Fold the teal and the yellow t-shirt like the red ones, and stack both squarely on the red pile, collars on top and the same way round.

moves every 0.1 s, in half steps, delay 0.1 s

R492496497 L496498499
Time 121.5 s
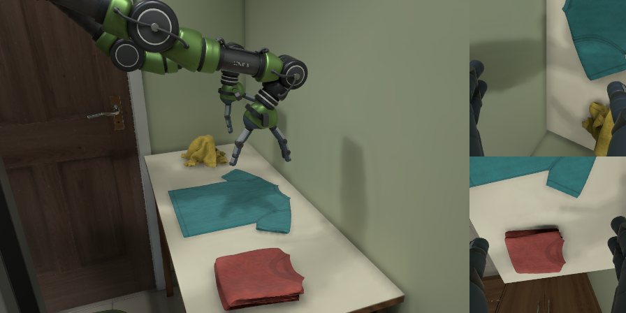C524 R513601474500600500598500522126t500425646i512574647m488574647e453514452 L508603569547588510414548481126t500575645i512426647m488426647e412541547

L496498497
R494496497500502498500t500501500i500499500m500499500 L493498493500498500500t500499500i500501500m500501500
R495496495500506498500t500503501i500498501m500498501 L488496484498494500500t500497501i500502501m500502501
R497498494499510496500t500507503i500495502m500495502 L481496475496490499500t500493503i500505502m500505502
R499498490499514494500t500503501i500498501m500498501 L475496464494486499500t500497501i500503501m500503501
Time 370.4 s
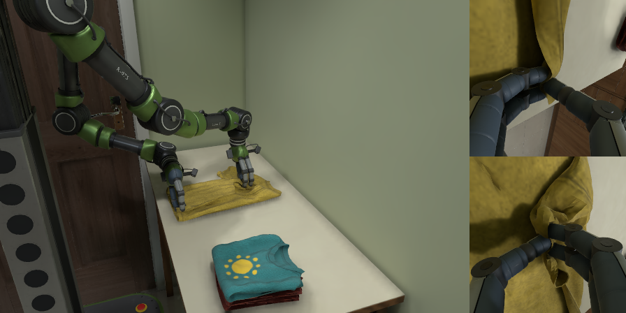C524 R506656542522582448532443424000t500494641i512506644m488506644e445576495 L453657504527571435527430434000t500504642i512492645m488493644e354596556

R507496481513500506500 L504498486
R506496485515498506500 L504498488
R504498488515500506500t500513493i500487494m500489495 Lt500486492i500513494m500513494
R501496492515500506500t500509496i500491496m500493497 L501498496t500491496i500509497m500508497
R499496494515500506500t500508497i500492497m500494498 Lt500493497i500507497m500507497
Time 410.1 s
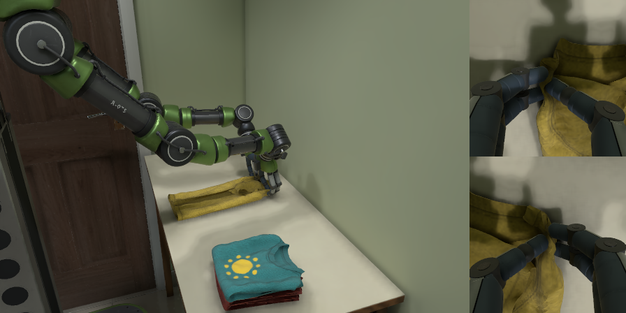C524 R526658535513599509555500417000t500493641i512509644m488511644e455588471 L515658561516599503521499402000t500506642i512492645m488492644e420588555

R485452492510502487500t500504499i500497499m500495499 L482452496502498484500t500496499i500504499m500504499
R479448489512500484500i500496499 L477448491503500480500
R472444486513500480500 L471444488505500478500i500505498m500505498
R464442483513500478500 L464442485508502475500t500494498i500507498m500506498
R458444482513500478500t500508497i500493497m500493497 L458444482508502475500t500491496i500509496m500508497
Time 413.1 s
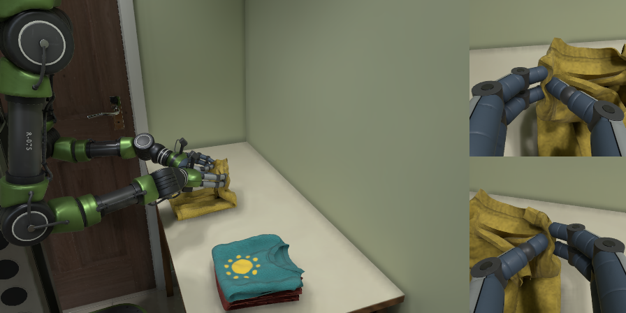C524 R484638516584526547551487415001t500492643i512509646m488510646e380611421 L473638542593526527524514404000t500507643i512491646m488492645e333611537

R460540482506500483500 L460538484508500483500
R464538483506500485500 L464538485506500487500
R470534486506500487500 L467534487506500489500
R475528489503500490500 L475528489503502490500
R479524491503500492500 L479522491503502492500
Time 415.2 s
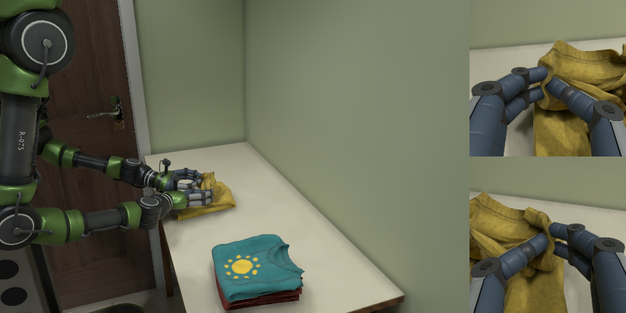C524 R474649512587511548549484414001t500492643i512509646m488510646e376608414 L463649537595511528526516405000t500507643i512491646m488492645e325608539

R492502497502500498500 L492502497
R487504494 L487504494501500496500
R483506492502500498500 L483506492
R479506489502500498500 L477508491501500496500
R475508489503500496500 L475508491499500496500
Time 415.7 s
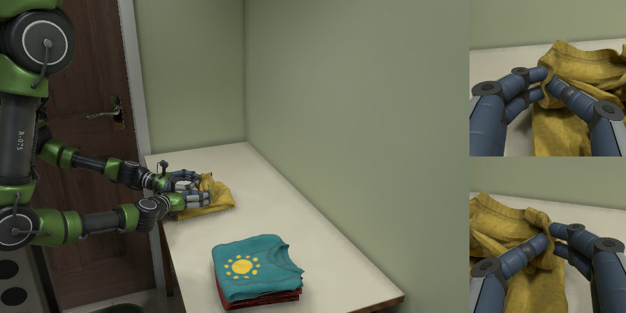C524 R472649511587509548549485414001t500492643i512509646m488510646e376608413 L461650536596509528527516405000t500507643i512491646m488492645e324608540

R475508489503500496500 L473506490499500494500
R475508489503500496500 L475506491
R475506489 L475506491501500496500
R475506489 L475506489
R475504489502500498500 L473506488502500498500
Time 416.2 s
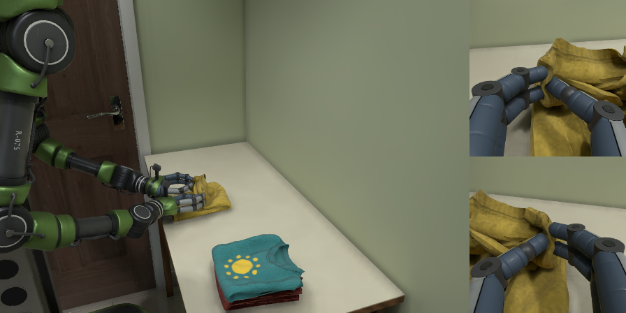C524 R467651508587507548548485414001t500492643i512509646m488510646e375607410 L456651534596506528527514405000t500507643i512491646m488492645e321607542

R475504489 L475504489
R475504489 L475504489500500498500
R477504491 L477504491
R481502491 L481504493
R486502496500500498500 L488502496
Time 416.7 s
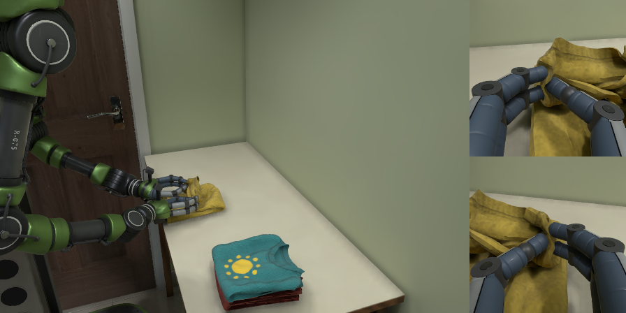C524 R461652506588506548548485414001t500492643i512509646m488510646e374605405 L450652532596505528527515405000t500507643i512491646m488492645e318605546

L494500497
R498500500
hold
hold
hold
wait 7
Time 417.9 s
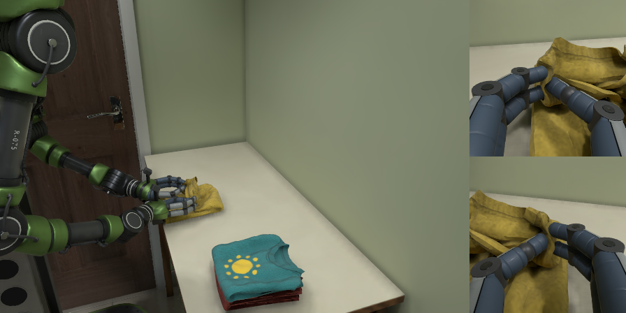C524 R460652506588505548548485414001t500492643i512509646m488510646e375605404 L449652532596505528527515405000t500507643i512491646m488492645e317605547

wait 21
R500498498500500498500 L500498500503500496500
R500496498503498496500 L500496500503502494500
R500492498503494490500 L500490502506506489500
R500488498506492485500 L498486502506508485500
R498484498507490481500 L498484502508510483500
R498482498507490479500 L498484502509510481500
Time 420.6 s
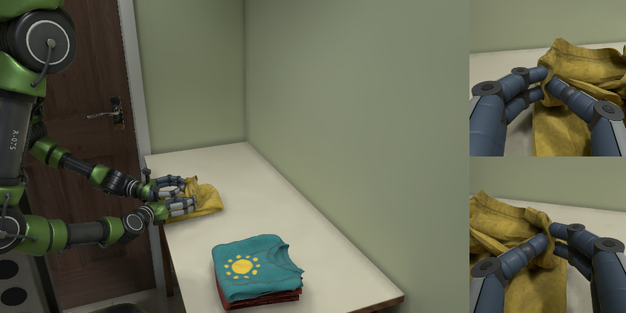C524 R460651505586500550550484415001t500492643i512509646m488510646e373605405 L449651532597499526526516405000t500507643i512491646m488492645e317605545

R498484498507490479500 L498484502511508479500
R500484498509492479500 L498484502511508477500
R500486498509494477500 L498486500511506477500
R498486498509496477500 L498486500511506477500
R498488498507496477500 L498486500511504477500
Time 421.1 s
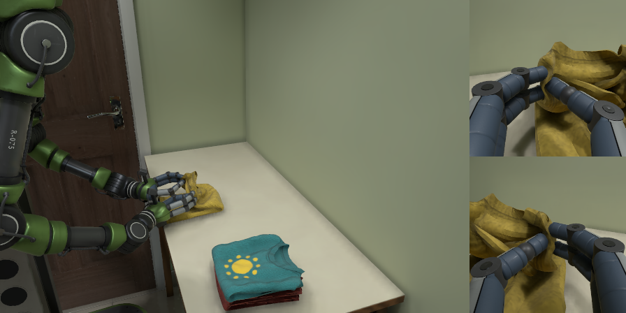C524 R460647505581483555553481417001t500492643i512509646m488510646e371606410 L449647532597482519522519404000t500507643i512491646m488492645e319606540

R498486498507496477500 L496488501509504477500
R498488498507496477500 L496488501509504477500
R496490497509496479500 L496490499509504479500
R498492498506496483500 L498492500508502485500
R498496498504498488500 L498494500506502489500
